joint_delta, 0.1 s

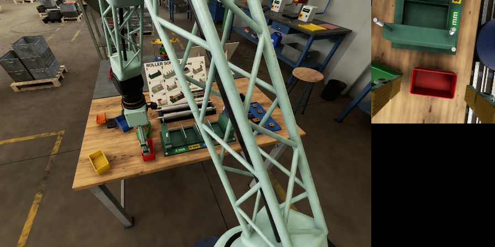R joints -24 34 122 -2 25 -64, 610 249 99, 0 -2 -100, -100 2 0, 134. Torso joints 166. Base. Head -15 45. Camera 59 190 738, 68 -18 -71, -26 -97 0

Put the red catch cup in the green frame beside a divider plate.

R503507507518480482500 E500500
